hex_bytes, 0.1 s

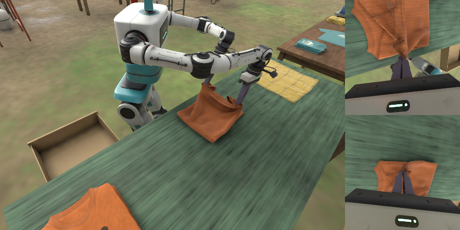R 376 605 716, -12 99 -12, -74 -17 -66, 5. L 230 605 885, -27 93 -26, -69 -37 -61, 3. Base. Camera 1544, 3 71 71, 100 -4 0

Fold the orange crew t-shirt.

8017E781C800800800F247FB7E3817800800800FFF800800800
